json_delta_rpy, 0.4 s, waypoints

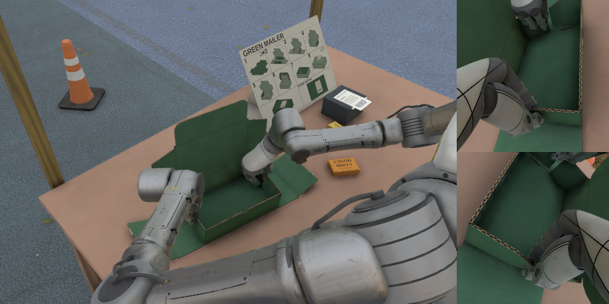R 589 -105 35, 13 -30 -94, 40 89 -23, 0, tips 17 41 134, 20 54 135, 7 49 68, -11 47 60. L 603 141 53, -8 4 -100, -39 92 7, 0, tips 17 -41 134, 18 -55 134, 7 -48 68, -11 -46 61. Base. Camera 24 559 938, 54 -51 -67, -69 -73 0

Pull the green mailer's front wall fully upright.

{"right": {"position": {"x": -0.1, "y": -0.9, "z": -3.7}, "rotation": {"roll": -0.1, "pitch": 0.2, "yaw": -0.2}, "thumb": {"thumb_x": 5.9, "thumb_y": 24.5, "thumb_z": -9.8}, "index": {"index_x": 1.4, "index_y": -18.0, "index_z": -8.4}, "middle": {"middle_x": 0.0, "middle_y": -0.8, "middle_z": 0.6}, "ring": {"ring_x": 0.0, "ring_y": -0.6, "ring_z": 0.2}}, "left": {"position": {"x": 3.7, "y": -1.9, "z": -17.6}, "rotation": {"roll": -0.4, "pitch": 2.5, "yaw": 1.8}, "thumb": {"thumb_x": 2.3, "thumb_y": -21.5, "thumb_z": -8.6}, "index": {"index_x": 2.1, "index_y": 14.9, "index_z": -6.0}, "middle": {"middle_x": 0.0, "middle_y": -0.1, "middle_z": -0.4}, "ring": {"ring_x": 0.0, "ring_y": -1.2, "ring_z": -0.6}}, "base": {"forward": -0.1, "left": 0.0, "turn_left": 0.0}}
